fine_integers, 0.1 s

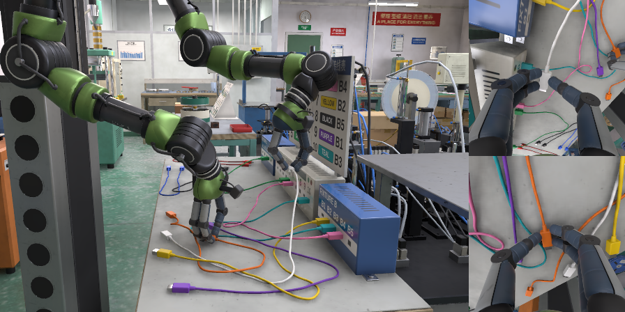R 333 -158 17, -1 0 -100, -42 -91 1, 13, tips 0 -17 146, 12 13 147, -12 14 147. L 503 -30 152, -1 -1 -100, -90 -44 1, 10, tips 0 11 144, 12 -16 147, -12 -18 145. Base. Camera 497 -982 383, -13 97 -22, 99 13 0
33284,-15840,1729,30644,-6705,-120,1307,0,-1661,14568,1152,1262,14667,-1151,1449,14668,50310,-2997,15238,26550,-16625,-8,1046,0,1050,14353,1152,-1583,14685,-1151,-1830,14533,0,0,0

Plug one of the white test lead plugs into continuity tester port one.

33292,-15836,1623,30623,-6693,-136,0,0,1339,12869,1152,-1038,13567,-1151,-1051,13568,50338,-2986,15244,26545,-16636,2,0,0,-1568,12799,1152,926,13497,-1152,247,13673,-17,-10,0
